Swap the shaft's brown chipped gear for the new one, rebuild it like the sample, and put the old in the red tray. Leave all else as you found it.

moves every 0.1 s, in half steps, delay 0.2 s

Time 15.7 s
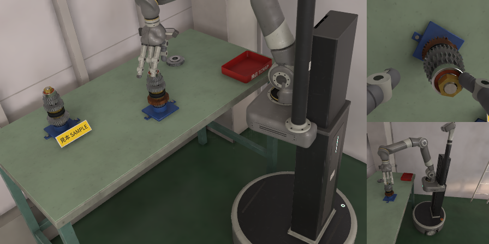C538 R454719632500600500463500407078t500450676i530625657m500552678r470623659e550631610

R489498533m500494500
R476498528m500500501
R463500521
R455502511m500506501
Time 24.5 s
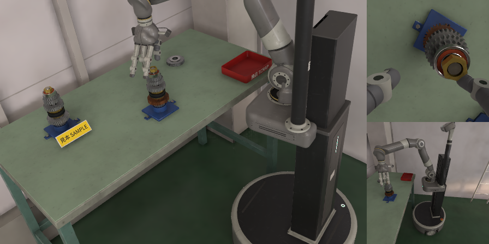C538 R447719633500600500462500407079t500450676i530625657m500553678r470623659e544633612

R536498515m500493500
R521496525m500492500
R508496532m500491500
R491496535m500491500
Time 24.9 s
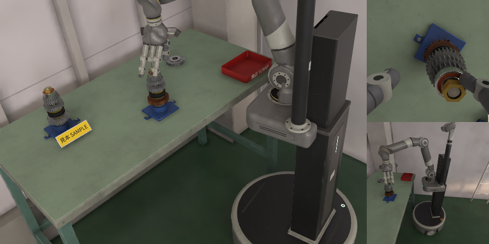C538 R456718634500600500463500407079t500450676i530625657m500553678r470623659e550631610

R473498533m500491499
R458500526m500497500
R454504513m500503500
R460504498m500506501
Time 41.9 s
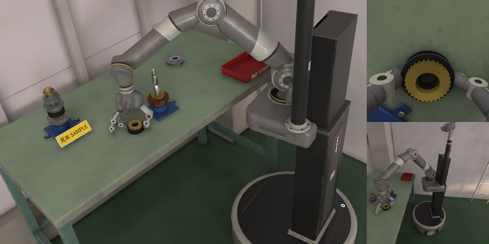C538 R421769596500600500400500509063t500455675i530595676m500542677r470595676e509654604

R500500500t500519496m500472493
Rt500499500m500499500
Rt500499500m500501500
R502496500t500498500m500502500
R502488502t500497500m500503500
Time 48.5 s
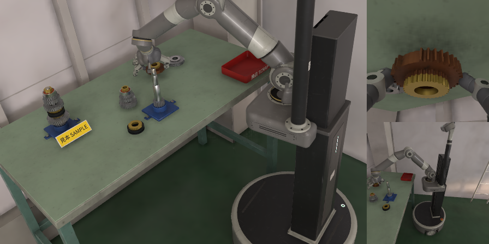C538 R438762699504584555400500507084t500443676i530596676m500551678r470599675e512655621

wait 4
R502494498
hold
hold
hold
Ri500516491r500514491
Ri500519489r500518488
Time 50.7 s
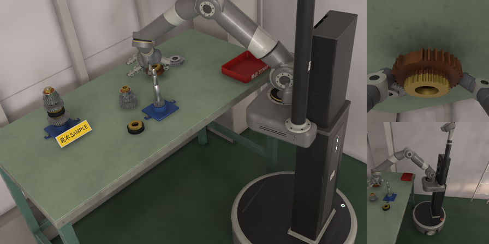C538 R438765699504584554400500507084t500444676i530624657m500552678r470627654e511656621

R500510498
R500502498
hold
hold
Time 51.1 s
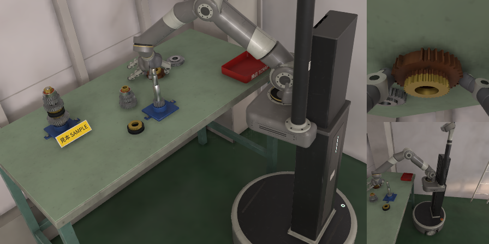C538 R438769699504584554400500507084t500444676i530624657m500552678r470627654e510658622

R502500498t500519498i500501499m500470495r500499501
Rt500499500i500501500m500499500r500501500
Rt500499500m500501500
R500498500t500498500m500502500
R500488500t500497500m500503500r500499501
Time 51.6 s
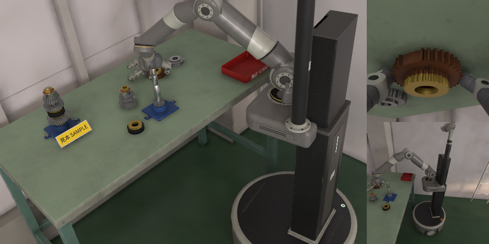C538 R438769699503584555400500507089t500442676i530624658m500554678r470628654e510658622

R500480500498500500500t500494500m500508500r500499501
R502480500485500501500t500494500r500498501
R501484504473500501500t500497500m500505500r500498502
R502486509467502501500r500499500
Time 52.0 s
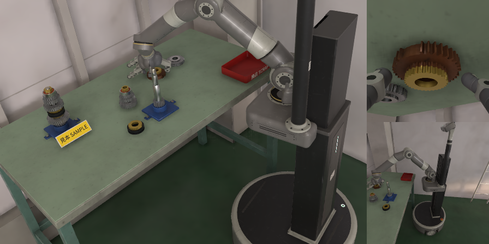C538 R438765698503587549400500506101t500436676i530625657m500561678r470624657e512656623

R501488506465502503500r500502498
R501488504465500503500
R503488507465500503500r500503497
R501488506463500503500r500504496
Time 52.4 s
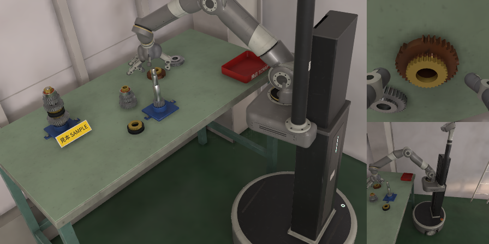C538 R439763699502596528400500507102t500437676i530625657m500561678r470622659e516658635

R501490504465500501500
R501492504473500501500r500504496
R502494502481500502500
hold
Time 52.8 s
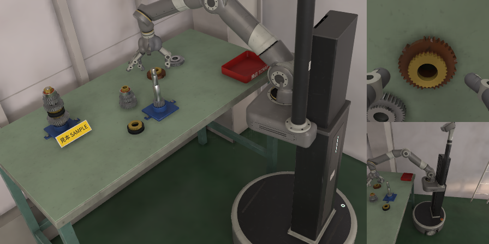C538 R439760700501600505400500507102t500436676i530625657m500562678r470622659e518663645

Rr500503497
R500500500498500500500
R500500500r500503497
hold
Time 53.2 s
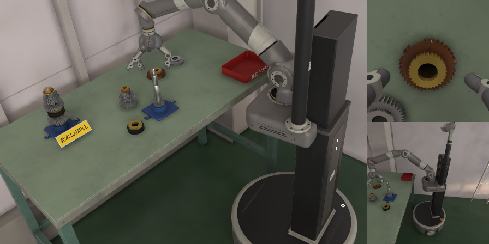C538 R439760700500600500400500506102t500436676i530625657m500562678r470621660e518664647

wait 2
Rr500503497
R498502502
hold
R500500500r500503497
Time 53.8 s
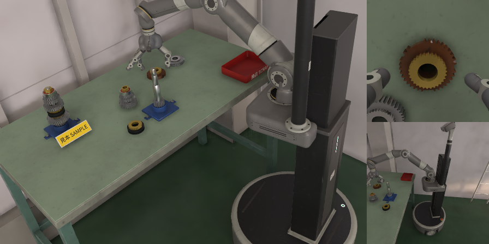C538 R439760700500600500400500507102t500436676i530625657m500562678r470620661e518665647

hold
Rr500503497
R500506500t500508500m500492500r500505495
R502516502t500512500m500489500r500506495
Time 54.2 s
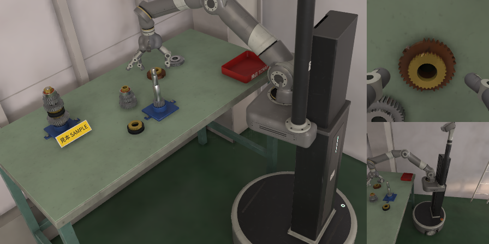C538 R439760700500600500400500507102t500436676i530625657m500562678r470619662e518665647

R502520502m500489500
R500518500t500507500m500488500
R500512500t500504500m500495500
Rt500503500m500495500
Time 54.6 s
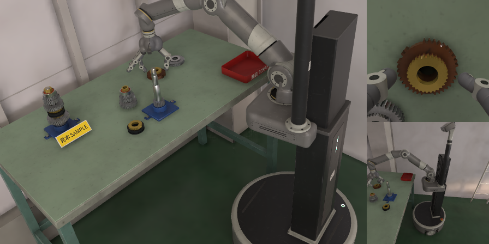C538 R439764700500600500400500507076t500447676i530625657m500547678r470624658e517666648

Rt500504500m500497500
Rt500505500
Rt500505500
Ri500499501m500493499
Rt500503500i500500499m500496500
Rt500510500i500500499m500495500
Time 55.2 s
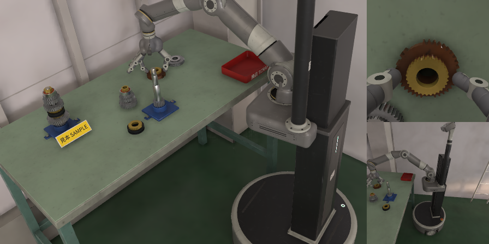C538 R439765700500600500400500507066t500453676i530625657m500542678r470624657e517666648

Rt500505500i500501499m500495500
Rt500505500i500501500m500495500
Rt500504499m500495499
Rt500516496i500494505m500477493r500498502
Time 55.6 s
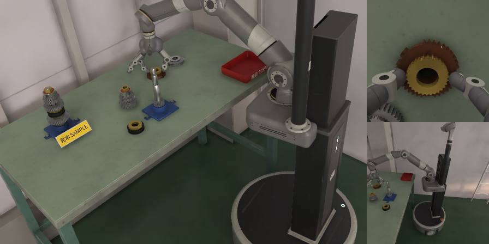C538 R439765700500600500400500507055t500459676i530625656m500537678r470624657e517666648

Rt500528491i500493506m500460484r500494505
Rt500533489i500493506m500453479r500490508
Rt500530490i500492506m500457482
Rt500529491i500492506m500459483r500492506
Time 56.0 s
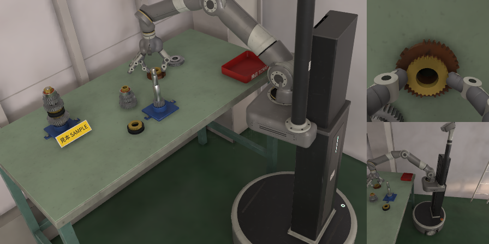C538 R439765700500600500400500507049t500462675i530620661m500534677r470620661e517666648

Rt500526493i500492506m500462486r500492505
Rt500524493i500492505m500464487r500492505
Rt500523494i500492505m500465488r500492505
R500494498t500522494i500493504m500467489r500492505
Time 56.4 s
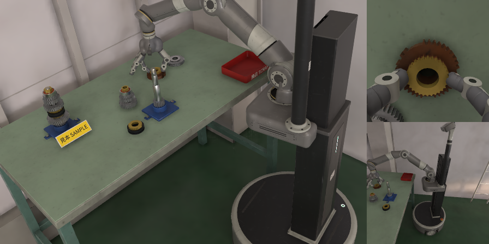C538 R439765700500600500400500507048t500463675i530611668m500534677r470609669e517666648

R500484498i500493504r500492504
R507476507t500521494m500468489
R518472524i500496502r500496502
R536476544t500521495i500497501r500496502
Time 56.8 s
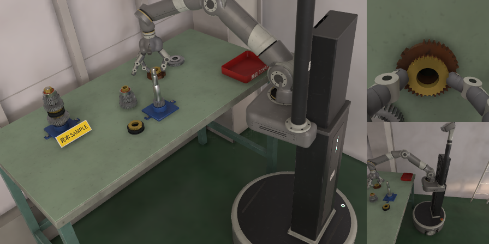C538 R439762700500600500400500506049t500462675i530601674m500534677r470599674e518665648

R553488562i500497501
R562498574i500497501r500497501
R565502581i500497501
R561502574
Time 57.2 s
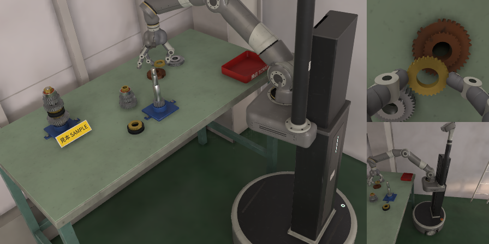C538 R450759713500600500400500506049t500462675i530597675m500534677r470595676e524664652

R551504559m500469490
R536508542
R520510524t500520495m500470491
R508510510
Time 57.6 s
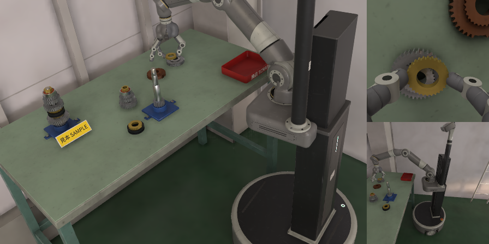C538 R461760726500600500400500507049t500462675i530595676m500534677r470594676e528666658

R504504503
Rt500519495m500471491
Rt500518495m500472491
Rt500518496
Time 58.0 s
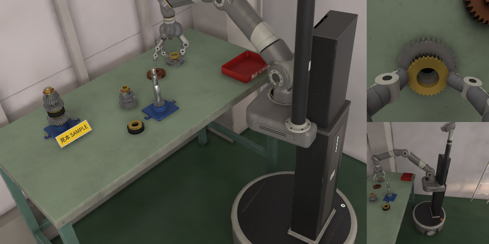C538 R463762728500600500400500507049t500463675i530595676m500535678r470594676e529667659

R500502500
R500508500
R500514500
R500514500
R502510500t500517496m500474492
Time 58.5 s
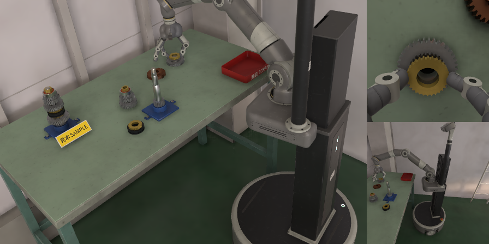C538 R463763728500600500400500507049t500462676i530595676m500535678r470594676e528667659

hold
R500500500
hold
Rt500516496
